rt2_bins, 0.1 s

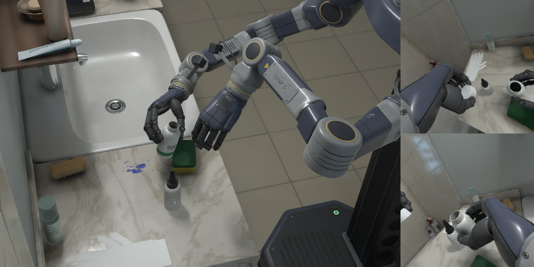R 589 -43 140, 6 92 -39, 97 5 25, 38, tips 15 18 124, 21 70 125, 4 71 125, -12 70 122, -28 67 109. L 524 60 233, 17 -13 -98, -79 -62 -6, 27, tips 15 -27 124, 21 -68 125, 4 -69 126, -12 -64 121, -28 -65 109. Camera 836 1062 1345, -20 -66 -73, -96 26 3

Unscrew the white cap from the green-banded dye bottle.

0 131 129 126 129 131 128 194 128 128 128 128 128 128 128 128 128 128 128 128 128 128 128 125 140 126 131 130 114 222 128 128 128 128 128 128 128 128 128 128 128 128 128 128 128
